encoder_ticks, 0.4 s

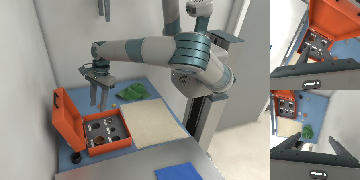R joints 166 -17 146 82 22 95 146, 503 -278 514, 0 0 -100, 9 -100 0, 128. L joints 130 26 -123 100 -67 71 -81, 632 148 227, 17 3 -98, 60 -79 8, 47. Torso joints 655. Base. Camera 673 789 749, -26 -78 -57, -95 31 2
3932,1851,3714,2976,2302,3126,3713,128,3522,2346,651,3182,1291,2853,1127,47,655,0,0,2048

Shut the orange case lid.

3932,1851,3714,2978,2303,3125,3712,128,3579,2283,613,3169,1273,2837,1360,47,656,0,0,2048
